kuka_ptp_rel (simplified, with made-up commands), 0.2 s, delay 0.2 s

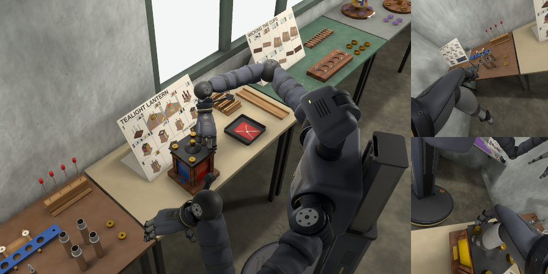R joints 97 52 -93 99 129 -77 -69, 462 -170 189, 0 0 -100, -38 93 0, 27, tips 15 26 125, 23 68 126, 7 68 125, -10 40 66, -21 39 60. L joints 67 64 -18 119 76 -113 38, 442 343 348, 0 0 -100, -100 0 0, 96, tips 15 12 123, 21 -106 124, 4 -106 125, -13 -107 122, -28 -104 102. Torso joints 607. Base. Camera 205 870 1287, 18 -69 -70, -97 -26 0

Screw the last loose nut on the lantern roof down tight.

R: PTP_REL {A1 0.01, A2 0.38, A3 -0.03, A4 0.37, A5 -0.31, A6 0.79, A7 1.22}
R: GRIP(4.2)
R: SET_thumb({thumb_x -0.2, thumb_y -2.6, thumb_z -0.8})
R: SET_index({index_x 0.1, index_y 0.9, index_z -0.8})
R: SET_middle({middle_x 0.0, middle_y -3.7, middle_z 0.1})
L: PTP_REL {A1 0.00, A2 -0.04, A3 -0.05, A4 -0.05, A5 -0.05, A6 0.01, A7 -0.03}
